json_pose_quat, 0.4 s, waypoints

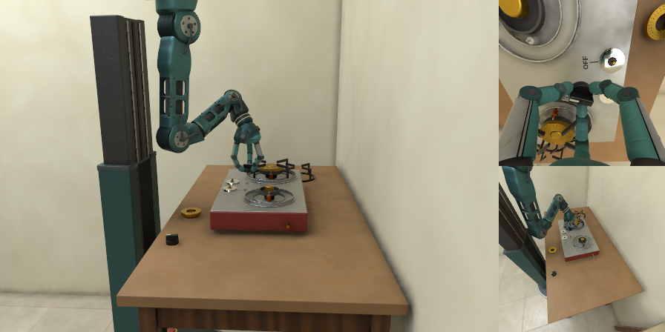R 270 125 151, 1 -1 -100, -87 49 -1, 29, tips 0 -23 151, 18 11 152, -21 12 152. Base. Camera 512 -1332 527, -16 96 -24, 99 16 -1
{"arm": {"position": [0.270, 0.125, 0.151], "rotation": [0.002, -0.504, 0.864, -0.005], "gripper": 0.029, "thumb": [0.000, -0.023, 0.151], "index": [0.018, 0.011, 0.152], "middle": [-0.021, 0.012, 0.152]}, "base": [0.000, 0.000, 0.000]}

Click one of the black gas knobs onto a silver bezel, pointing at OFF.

{"arm": {"position": [0.217, 0.159, 0.136], "rotation": [0.003, -0.620, 0.785, 0.002], "gripper": 0.014, "thumb": [0.000, 0.004, 0.136], "index": [-0.019, -0.007, 0.125], "middle": [0.016, -0.008, 0.124]}}
